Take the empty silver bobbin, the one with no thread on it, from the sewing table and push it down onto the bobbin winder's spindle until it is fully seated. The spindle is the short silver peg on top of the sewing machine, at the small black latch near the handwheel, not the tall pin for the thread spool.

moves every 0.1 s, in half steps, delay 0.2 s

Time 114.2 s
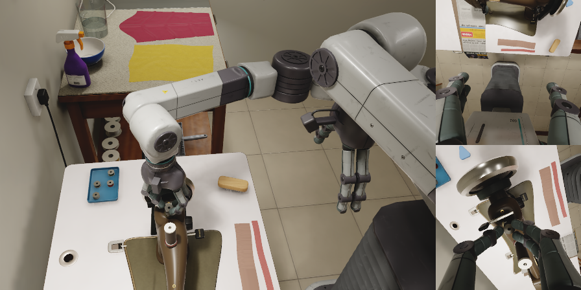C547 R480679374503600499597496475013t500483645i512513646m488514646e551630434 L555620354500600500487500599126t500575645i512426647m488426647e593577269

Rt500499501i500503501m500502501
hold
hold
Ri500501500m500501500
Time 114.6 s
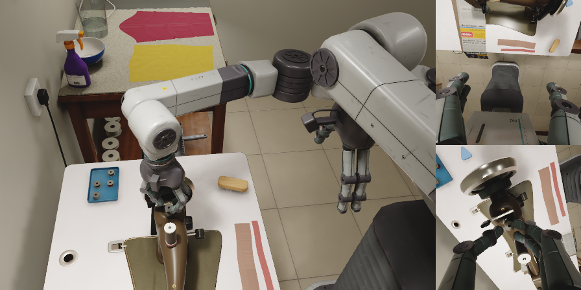C547 R480677374503600499597496475016t500483645i512516646m488516646e551629433 L555620354500600500487500599126t500575645i512426647m488426647e593577269

hold
R504498500
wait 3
Rt500508500i500493501m500493501
hold
Rt500507500i500493500m500492500
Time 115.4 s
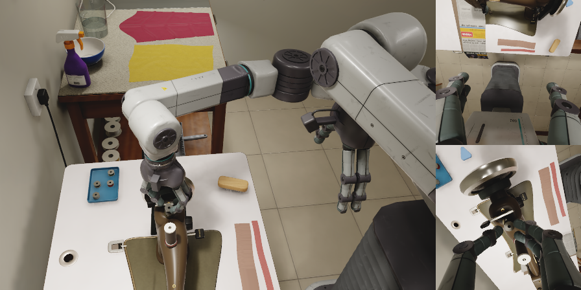C547 R480677374503600499597496475017t500483645i512516646m488517646e551629433 L555620354500600500487500599126t500575645i512426647m488426647e593577269

hold
hold
hold
Ri500499500
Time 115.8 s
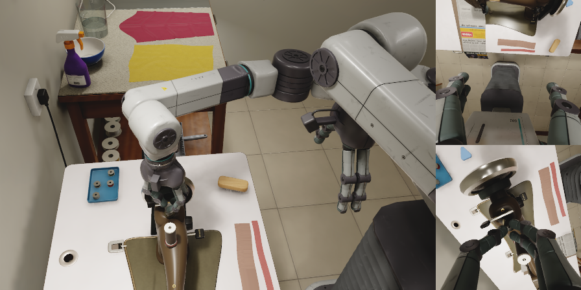C547 R480677374503600499597496475001t500491645i512509647m488508647e551629433 L555620354500600500487500599126t500575645i512426647m488426647e593577269

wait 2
R504502500
R504508500
R503512501
R502510499
R502516499
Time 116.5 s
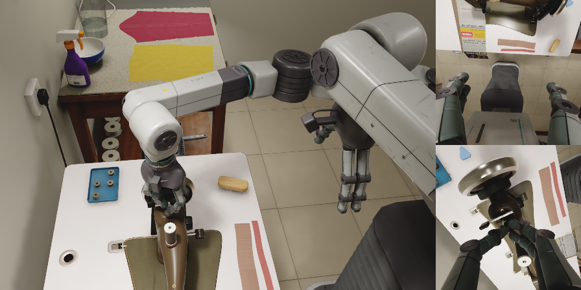C547 R480678374503600499597496475000t500491645i512508647m488508647e551629433 L556620354500600500487500599126t500575645i512426647m488426647e593577269

R502518499m500501500
R503520501t500499501i500501501
R503520501t500498501i500503501m500503501
R503520501t500497501i500504502m500505502
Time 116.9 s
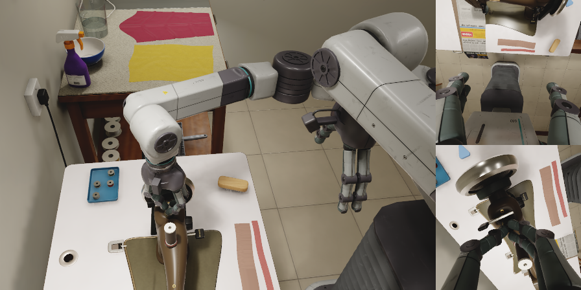C547 R480680374503600499597497475000t500492645i512507646m488507646e551630433 L556620354500600500487500599126t500575645i512426647m488426647e593577269

R503522501t500496501i500506503m500506503
hold
hold
Rt500500501i500504502m500503502
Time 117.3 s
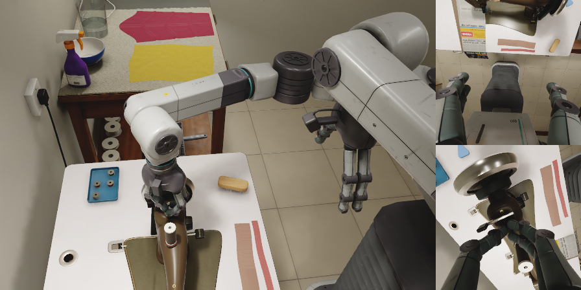C547 R480681374503600499597497475000t500491645i512506645m488506645e551631433 L556620354500600500487500599126t500575645i512426647m488426647e593577269

Ri500506503m500505503
R501520502i500505503m500504503
R503504501t500499500i500501501m500501501
R503486501i500500499m500500499
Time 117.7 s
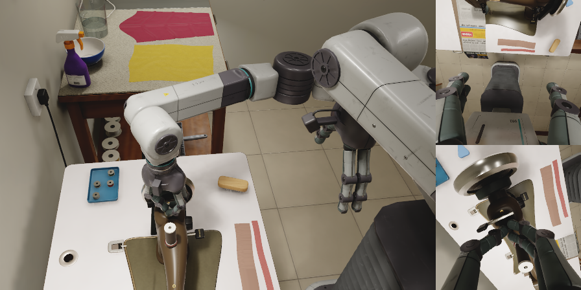C547 R480681374503600499597497475000t500492645i512506645m488506646e551631433 L556620354500600500487500599126t500575645i512426647m488426647e593577269

R503464501t500497500i500501500m500501500
R504440500t500495500i500505500m500505500
R506422500t500490500i500511501m500511501
R506416500t500486500i500516501m500516501
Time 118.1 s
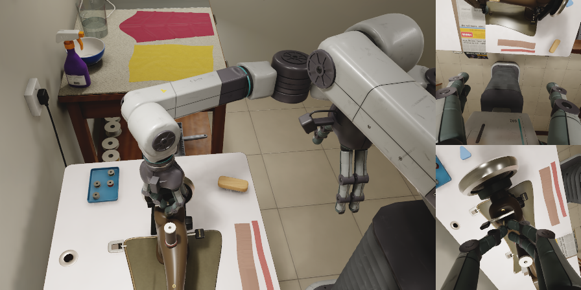C547 R479677374504600499597496475000t500490645i512507645m488507645e551629433 L555620354500600500486500599126t500575645i512426647m488426647e593577269

R504422499t500483500i500519501m500519501
R501438497t500485500i500517500m500517500
R502464499t500490500i500511500
Rm500506500
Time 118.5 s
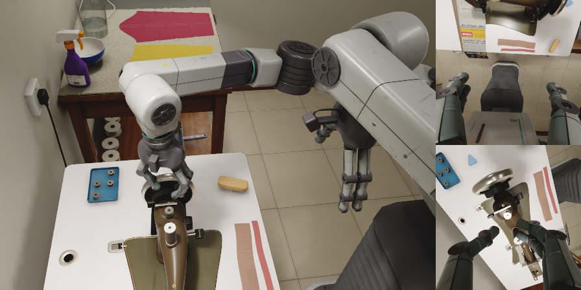C547 R480661374503600499597496475034t500473645i512525647m488525647e552622431 L556619354500600500487500599126t500575645i512426647m488426647e593577269

hold
hold
hold
hold
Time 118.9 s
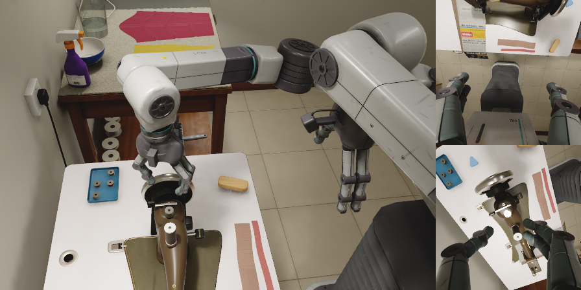C547 R480658374504600499597496475049t500466646i512532646m488533647e552620430 L555620354500600500487500599126t500575645i512426647m488426647e593577269

hold
hold
hold
hold
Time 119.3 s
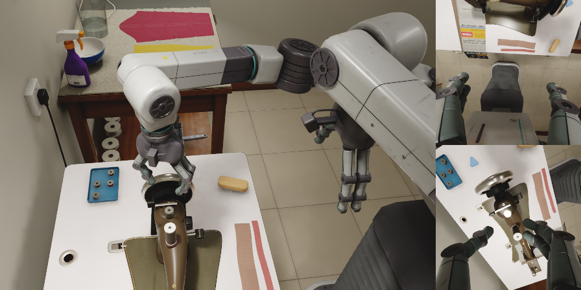C547 R480658374503600499597496475049t500466646i512532646m488533647e552620430 L555620354500600500487500599126t500575645i512426647m488426647e593577269

hold
hold
hold
hold
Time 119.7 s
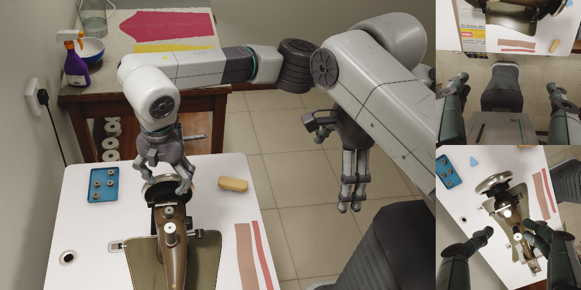C547 R480658374503600499597496475049t500466646i512532646m488533647e552620430 L555620354500600500487500599126t500575645i512426647m488426647e593577269

done
